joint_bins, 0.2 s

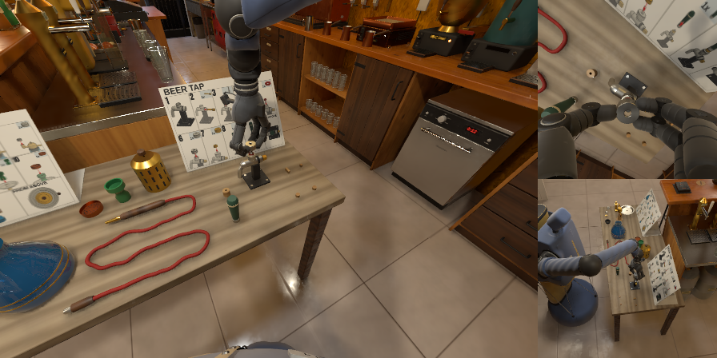R joints 130 10 -119 109 -58 30 -144, 664 77 149, 1 0 -100, 88 -48 1, 23, tips 0 -25 158, 15 22 161, -15 19 160. Torso joints 480. Head 2 45. Camera 137 1 538, 71 3 -71, 4 -100 0

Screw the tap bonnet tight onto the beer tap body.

125 127 127 129 129 124 129 14 128 128 128 128 128 128 128 128 128 128 128 128
